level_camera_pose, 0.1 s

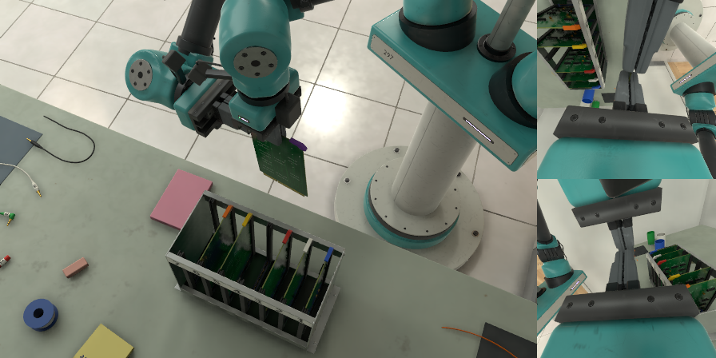R -34 631 477, 81 -13 -57, -57 7 -82, 1. L 6 624 449, 11 99 0, 57 -6 82, 1. Camera 922, 0 86 51, 100 0 0
R492658369581487443443507418001 L501656362511599500557494582001

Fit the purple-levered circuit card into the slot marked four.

R492658369581487443443507418026 L501656362511599500557494582000
